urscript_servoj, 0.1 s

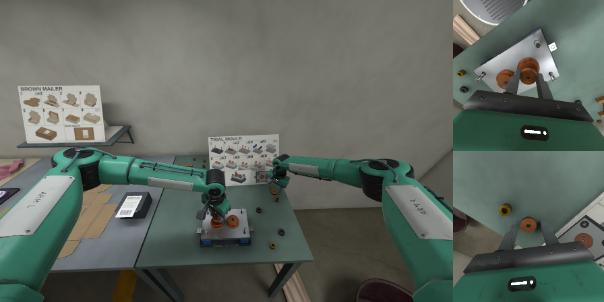R joints 82 30 -115 63 -83 61 -109, 709 -284 23, 0 -1 -100, 62 79 -1, 52. L joints 86 23 -107 107 80 -74 48, 493 36 125, 0 1 -100, 62 79 1, 35. Torso joints 714. Base. Camera 145 -2 720, 81 -1 -59, -1 -100 0
servoj([1.4242, 0.5319, -2.0051, 1.0962, -1.4547, 1.0613, -1.9100]) # right
rq_move(135) # right
servoj([1.4996, 0.3995, -1.8593, 1.8751, 1.3993, -1.2948, 0.8434]) # left
rq_move(175) # left
set_torso([0.714])
set_base([0.000, 0.000, 0.0000])

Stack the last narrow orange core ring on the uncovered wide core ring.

servoj([1.4151, 0.5240, -2.0139, 1.0819, -1.4493, 1.0474, -1.9168]) # right
servoj([1.4860, 0.3953, -1.8666, 1.8652, 1.3845, -1.2854, 0.8431]) # left
rq_move(198) # left
set_base([0.000, 0.000, 0.0002])
